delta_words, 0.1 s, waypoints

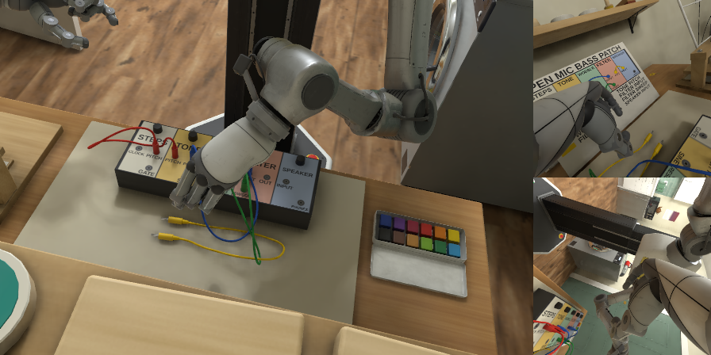R -236 495 685, 84 35 -41, 44 -1 90, 39, tips 13 13 128, 16 89 130, 6 47 80, -11 44 72. L -54 574 416, -35 94 -2, 55 22 81, 19, tips 15 -25 122, 17 -74 124, 6 -47 80, -11 -44 71. Base. Camera 1466, 7 78 62, 100 -10 0

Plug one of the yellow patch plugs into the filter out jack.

R right 0 tipaway 0 L left 2 down 9 near 2 tipaway 3 ccw 3 tipleft 2 close 3t500499500i500501500m500500500r500500500
